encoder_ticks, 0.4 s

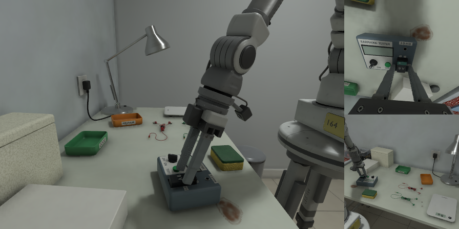R joints -28 40 -3 107 -7 14 19, 522 221 800, 32 8 -94, -23 97 0, 36. Torso joints 226. Camera 559 552 1019, -2 -96 -28, -100 2 2
1728,2499,2009,3269,1967,2211,2268,36,226

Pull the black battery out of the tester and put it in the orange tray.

1727,2517,2006,3269,1967,2194,2269,36,226
